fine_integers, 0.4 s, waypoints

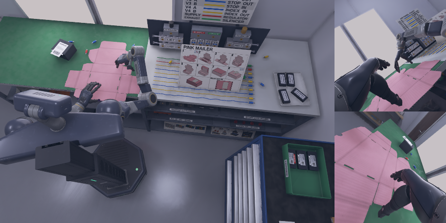R 531 -297 895, 2 2 -100, 47 88 3, 96, tips 15 -13 123, 21 106 124, 4 106 125, -13 107 122, -28 104 102. L 347 -99 946, 57 -50 -66, -49 43 -76, 96, tips 15 12 123, 21 -106 124, 4 -106 125, -13 -107 122, -28 -104 102. Base. Camera -367 -409 2140, 38 -8 -92, -22 -97 -1
53060,-29663,89520,7617,30289,341,9600,1511,-1259,12287,2111,10569,12422,396,10623,12529,-1254,10673,12161,-2816,10439,10221,34664,-9945,94599,-10620,23558,-10753,9600,1483,1190,12304,2110,-10568,12423,401,-10623,12529,-1254,-10687,12155,-2814,-10438,10221,0,0,0

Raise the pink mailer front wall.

53013,-29355,85953,7068,30594,35,9600,1517,-1263,12286,2112,10562,12425,394,10616,12531,-1256,10666,12164,-2816,10434,10224,32874,-10700,88900,-10509,23548,-10935,9600,1548,1246,12283,2112,-10566,12424,400,-10619,12530,-1256,-10691,12154,-2816,-10436,10223,2,-1,-1
